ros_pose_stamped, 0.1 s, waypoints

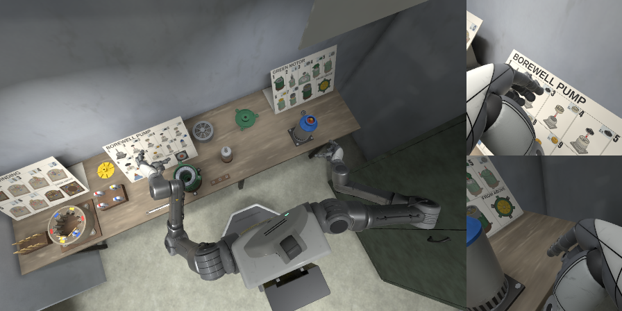R 366 -494 135, 61 22 -76, 33 -94 0, 73, tips 9 -10 133, 17 112 135, 7 47 80, -11 43 71. L 609 353 291, 64 -42 -64, -54 -84 0, 104, tips 8 15 130, 25 -117 132, 7 -117 133, -12 -118 128. Base. Camera 155 112 1436, 26 -9 -96, -37 -93 -1
right_pose: {position: {x: 0.3656, y: -0.4941, z: 0.1346}, orientation: {x: -0.926, y: -0.158, z: -0.339, w: 0.060}}
right_gripper: {position: 0.0732}
right_thumb: {thumb_x: 0.0088, thumb_y: -0.0102, thumb_z: 0.1326}
right_index: {index_x: 0.0166, index_y: 0.1116, index_z: 0.1345}
right_middle: {middle_x: 0.0071, middle_y: 0.0468, middle_z: 0.0800}
right_ring: {ring_x: -0.0109, ring_y: 0.0433, ring_z: 0.0712}
left_pose: {position: {x: 0.6090, y: 0.3528, z: 0.2914}, orientation: {x: 0.868, y: -0.257, z: 0.406, w: 0.120}}
left_gripper: {position: 0.1037}
left_thumb: {thumb_x: 0.0082, thumb_y: 0.0148, thumb_z: 0.1304}
left_index: {index_x: 0.0253, index_y: -0.1173, index_z: 0.1317}
left_middle: {middle_x: 0.0068, middle_y: -0.1173, middle_z: 0.1327}
left_ring: {ring_x: -0.0117, ring_y: -0.1179, ring_z: 0.1284}
base: {forward: 0.0000, left: 0.0000, turn_left: 0.000}

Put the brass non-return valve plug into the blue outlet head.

right_pose: {position: {x: 0.3269, y: -0.4900, z: 0.0972}, orientation: {x: -0.887, y: -0.222, z: -0.392, w: 0.097}}
right_gripper: {position: 0.0724}
right_thumb: {thumb_x: 0.0091, thumb_y: -0.0103, thumb_z: 0.1327}
right_index: {index_x: 0.0168, index_y: 0.1117, index_z: 0.1344}
right_middle: {middle_x: 0.0071, middle_y: 0.0467, middle_z: 0.0800}
right_ring: {ring_x: -0.0109, ring_y: 0.0435, ring_z: 0.0710}
left_pose: {position: {x: 0.6086, y: 0.3527, z: 0.2918}, orientation: {x: 0.870, y: -0.258, z: 0.403, w: 0.121}}
left_gripper: {position: 0.1029}
left_thumb: {thumb_x: 0.0083, thumb_y: 0.0152, thumb_z: 0.1297}
left_index: {index_x: 0.0253, index_y: -0.1176, index_z: 0.1316}
left_ring: {ring_x: -0.0117, ring_y: -0.1173, ring_z: 0.1289}
base: {forward: -0.0001, left: 0.0000, turn_left: 0.000}
